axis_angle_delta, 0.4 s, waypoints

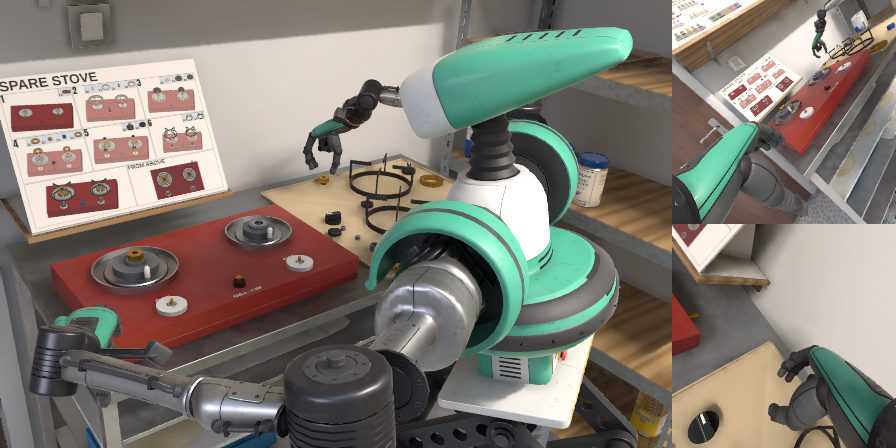R 578 -458 112, 1 -1 -100, 100 -8 1, 40, tips 15 19 125, 24 74 125, 6 74 125, -10 40 66, -21 39 60. L 478 382 120, 23 -32 -92, -52 76 -39, 90, tips 15 6 125, 21 -99 126, 4 -99 125, -12 -100 122, -28 -99 104. Base. Camera -115 938 729, 38 -81 -44, -89 -44 5

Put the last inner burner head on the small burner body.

right position: 5.1 -10.6 -2.3; rotation: 0.11 -0.07 -0.99 6.5; gripper: 4.0; thumb: 0.0 0.0 0.0; index: 0.0 0.0 0.0; ring: 0.0 0.0 0.0; little: 0.0 0.0 -0.1
left position: 0.0 0.0 0.0; thumb: 0.0 0.0 0.0; index: 0.0 0.0 0.0; middle: 0.0 0.0 0.0; ring: 0.0 0.0 0.0; little: 0.0 -0.1 0.0
base: 0.0 0.0 0.0
